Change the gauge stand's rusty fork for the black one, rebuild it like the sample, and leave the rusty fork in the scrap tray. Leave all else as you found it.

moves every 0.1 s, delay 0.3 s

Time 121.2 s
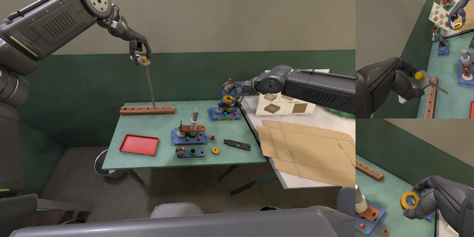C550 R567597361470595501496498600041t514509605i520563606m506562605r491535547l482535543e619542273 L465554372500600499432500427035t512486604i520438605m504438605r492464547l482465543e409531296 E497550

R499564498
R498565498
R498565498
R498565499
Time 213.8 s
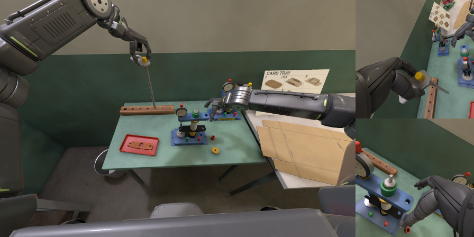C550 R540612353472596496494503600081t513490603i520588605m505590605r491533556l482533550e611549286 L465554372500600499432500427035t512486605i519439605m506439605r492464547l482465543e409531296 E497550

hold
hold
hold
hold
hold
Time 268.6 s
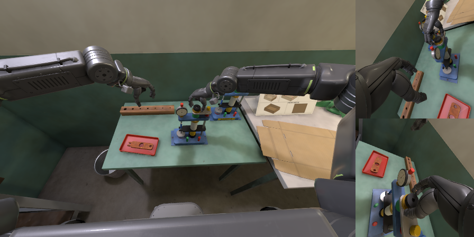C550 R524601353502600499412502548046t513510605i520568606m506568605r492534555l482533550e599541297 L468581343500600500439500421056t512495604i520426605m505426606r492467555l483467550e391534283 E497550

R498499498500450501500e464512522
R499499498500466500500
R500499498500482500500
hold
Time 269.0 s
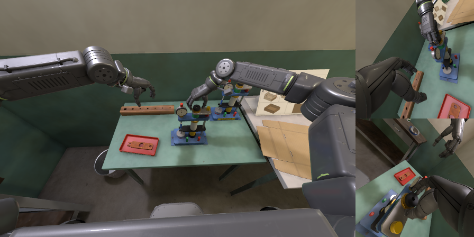C550 R524601353500600500403500476046t513510605i520568606m506568605r492534555l482533550e590550304 L468581343500600500439500421056t512495604i520426605m505426606r492467555l483467550e391534283 E497550

hold
hold
Rm500499500
Rt500505500i500495500m500495500
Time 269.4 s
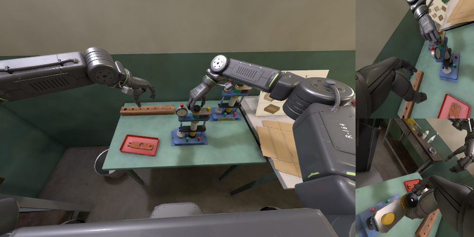C550 R524602352500600500411499455046t513510605i520568606m506568605r492534555l482533550e587551306 L468582343500600500439500421056t512495604i520426605m505426606r492467555l483467550e391534283 E497550

hold
Ri500495500m500495500
Rt500504500i500494500m500495500
Rt500505500i500494500m500495500
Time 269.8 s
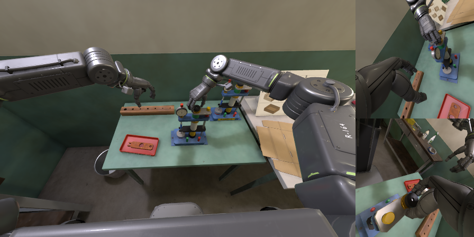C550 R524602352500600500411500455039t513513605i520564606m505565605r492534555l482533550e587551306 L468582343500600500439500421056t512495604i520426605m505426606r492467555l483467550e391534283 E497550

Ri500494500m500495500
Rt500501500i500498500m500499500
Rt501512497i499493498m500494498r500500499l500500499
Rt502524493i498488496m499489496r500500497l500500498
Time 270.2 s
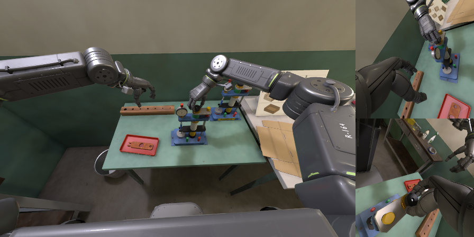C550 R524602352500600500411500455031t513516605i520560606m506560606r492534555l482533550e587551306 L468582343500600500439500421056t512495604i520426605m505426606r492467555l483467550e391534283 E497550

Rt502530489i498484495m499486494
Rl501500498
Rt502529490i498483495m500485495r500500498l501501498
Rr500500498
Rr500500498l500500498
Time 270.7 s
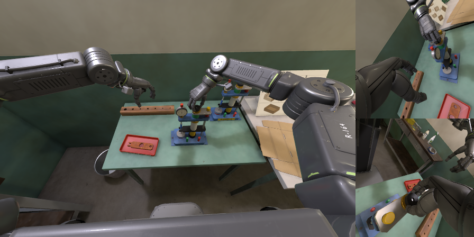C550 R524602352500600500411500455027t513519604i521559605m505559605r492534552l482533548e587551306 L468582343500600500439500421056t512495604i520426605m505426606r492467555l483467550e391534283 E497550

hold
Rt501521494i498488497m500490496r500500498l500500498
Rr500500498
hold
R500499498501506500500r500501499l500501499e503496498 Le501502501
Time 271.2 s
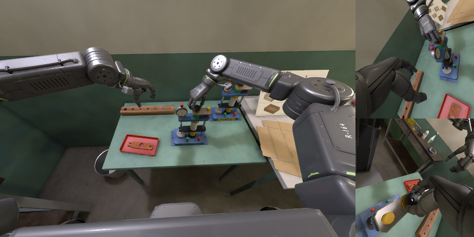C550 R524602352500600500411500455027t513519605i521559606m505559605r492534549l482533544e587551306 L468582343500600500439500421056t512495604i520426605m505426606r492467555l483467550e391534283 E497550

R500499498501516500500
R501499499500532500500
R501499499500546500500r499501499l500501499e529488482
R501499499500557500500
R501499499501561500500t503524492i497486496m500488496
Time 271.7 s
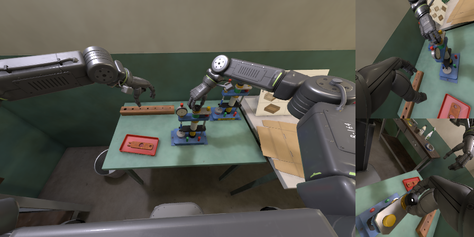C550 R524601352500600500405500470027t512519605i521558605m505559605r492535548l482534543e590549304 L468581343500600500439500421056t512495604i520426605m505426606r492467555l483467550e391534283 E497550

R500499499501561501500t504527490i497485495m500487495r500501499e514464484
R500499499501558501500t505530489i497483495m499485494
R500499498500557501500r500501500e496471496
R500499498500559501500
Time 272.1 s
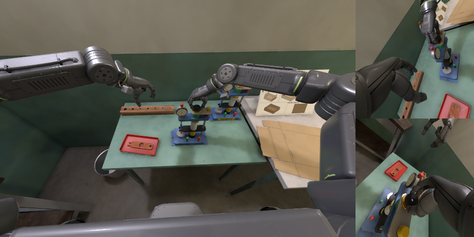C550 R524601353502600500407502537027t512519604i521558605m506559605r491536547l482535543e599541298 L468581343500600500439500421056t512495604i520426605m505426606r492467555l483467550e391534283 E497550

R500499499500562501500
R500499499501563501500
R500499499501564500500e466496521
R500499499501564500500e455488523
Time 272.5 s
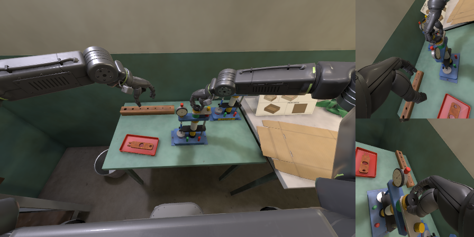C550 R524601352501600499451501587026t510519604i521558605m504559605r492536547l482535542e598533297 L468581343500600500439500421056t512495604i520426605m505426606r492467555l483467550e391534283 E497550

R500499499501564499500t508529489e441473521
R500499499500564499500e429462516
R501499498500561499500t511529489e424460509
R501499498500551499500e432468504
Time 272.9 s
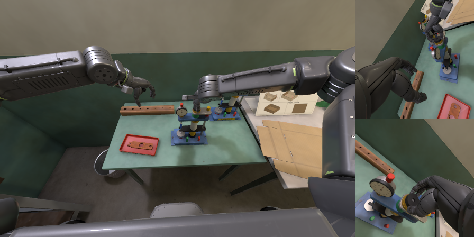C550 R523601352499600500522501598026t509519604i521557605m505559605r492536547l482535542e585529303 L468581343500600500439500421056t512495604i520426605m505426606r492467555l483467550e391534283 E497550

R501499498500538499500e449480501
R501499498500522499500
Rt513530489i496484494m500485494
hold
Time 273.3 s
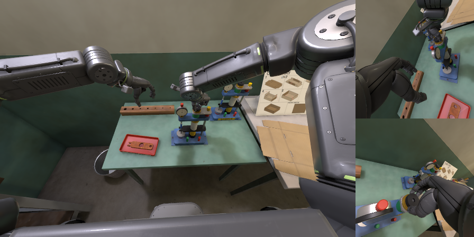C550 R524601352500600500574500567026t508519604i521557605m505559605r492536547l482535542e563517305 L468581343500600500439500421056t512495604i520426605m505426606r492467555l483467550e391534283 E497550

hold
hold
Rt508519495i498490497m500491497
Rt501503500i500498500m500498500
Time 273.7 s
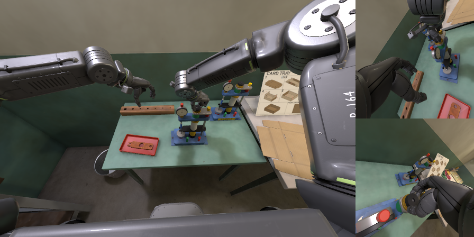C550 R524601352500600500579500561027t509519604i521558605m505559605r492536547l482535542e560516305 L468581343500600500439500421056t512495604i520426605m505426606r492467555l483467550e391534282 E497550

Rt500499500i500501500m500501500
Rt500499500i500501500
Rt501498500i499502500m500501500
Rt501498500i499502500m500502500
Rt502493500i499507500m500507500r500499502l500499502
Rt502489500i499513499m500512499r500498503
Rt502492500m500509500r500498505l500498505
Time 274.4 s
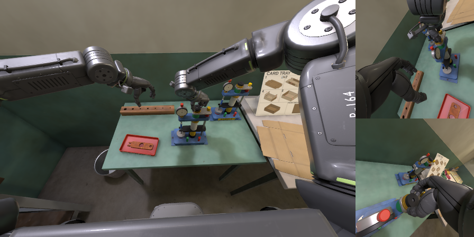C550 R524601352500600500580500560033t509516604i521561606m506562606r492536547l482535542e560516306 L468581343500600500439500421056t512495604i520426605m505426606r492467555l483467550e391534283 E497550

Rt502496500i500505500m500503500r500500504l500500503
Rr500500502l500500502
Ri500499500r500500502l500500501
R501498499l500500501
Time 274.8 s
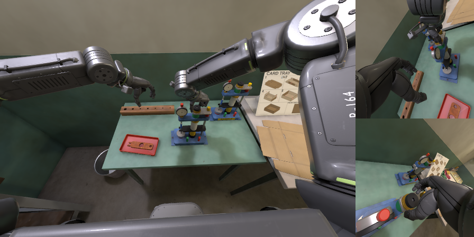C550 R524601352500600500580500560053t511507604i520573605m506573605r492534552l482533547e560516306 L468581343500600500439500421056t512495604i520426605m505426606r492467555l483467550e391534283 E497550

R501494499r500500502l500500501
R501487499l501500501
R501478499r500500501l501500501
R502468498e502481489
R505458497500497500500r500499501l500500501e502470481
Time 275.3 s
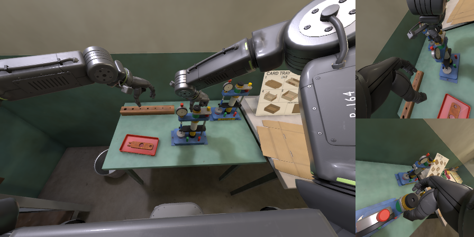C550 R524600352500600500580500560053t512507604i520572605m506572605r492534554l481534548e560515305 L468581343500600500439500421056t512495604i520426605m505426606r492467555l483467550e391534283 E497550

R512455494500493500500e507464474
R522464490500487500500e523469472
R531476486500482500500l500499501
R537487484500479500500
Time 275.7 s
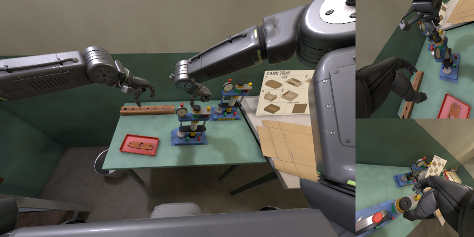C550 R524589352500600500579500562053t512507604i520572605m506572605r492534555l482533549e562506299 L468581343500600500439500421056t512495604i520426605m505426606r492467555l483467550e391534282 E497550

R538492484500478500500
R538494484499478500500e557504475
R537494483499478500500e563517476
R537494483500478500500e566525473
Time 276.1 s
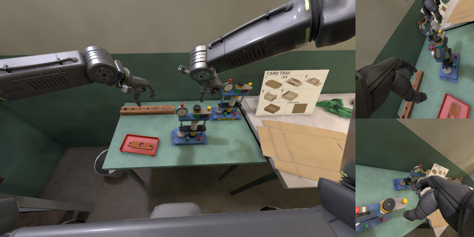C550 R536581347500600501562500579053t512507604i520572605m506572605r492533556l482533550e577500290 L468581343500600500439500421056t512495604i520426605m505426606r492467555l483467550e391534283 E497550

R536494483500478500500e565533471
R536494484500479500500e560537468
R533495485500481499500e553541469
R528496487500483499500e543540472
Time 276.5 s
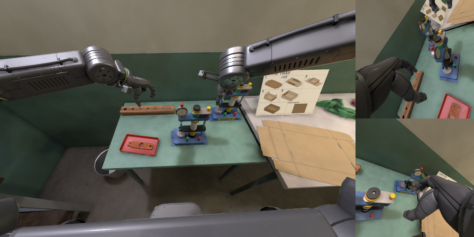C550 R547579343500600500542500591053t512507604i520572605m506572605r492533556l482533550e599507280 L468581343500600500439500421056t512495604i520426605m505426606r492467555l483467550e391534283 E497550

R521497490500487499500e532535478
R514498493500491500500e519526486
R508498496500495500500e511517492
hold
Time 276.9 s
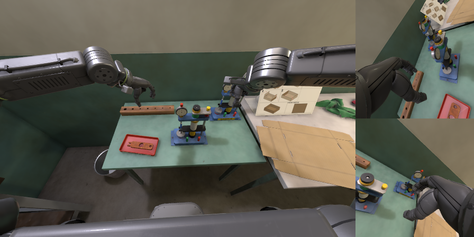C550 R557578338500600500521500598053t512507604i520572605m506572605r492533556l482533550e614521270 L467581343500600500439500421056t512495604i520426605m505426606r492467555l483467550e390534283 E497550

R502499498500499500500
hold
R500499498
hold
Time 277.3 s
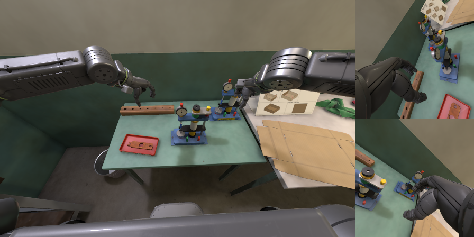C550 R560577337500600500514500599053t512507604i520572605m506572605r492533556l482533550e618525268 L467581343500600500439500421056t512495604i520426605m505426606r492467555l483467550e391534283 E497550

hold
hold
hold
hold
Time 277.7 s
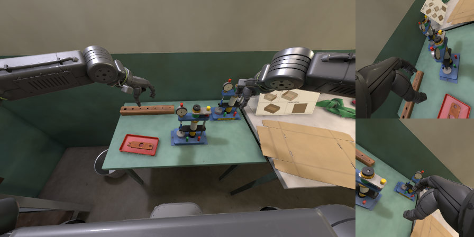C550 R560577337500600500514500599053t512507604i520572605m506572605r492533556l482533550e618525267 L467581343500600500439500421056t512495604i520426605m505426606r492467555l483467550e391534283 E497550

hold
hold
hold
hold
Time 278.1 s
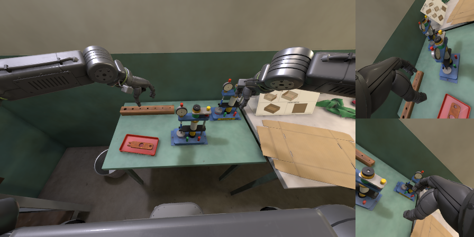C550 R560577337500600500514500599053t512507604i520572605m506572605r492533556l482533550e618525267 L468581343500600500439500421056t512495604i520426605m505426606r492467555l483467550e391534283 E497550

hold
hold
hold
hold
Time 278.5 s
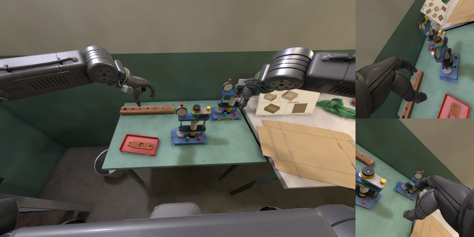C550 R560577337500600500514500599053t512507604i520572605m506572605r492533556l482533550e618525267 L468581343500600500439500421056t512495604i520426605m505426606r492467555l483467550e391534283 E497550

done
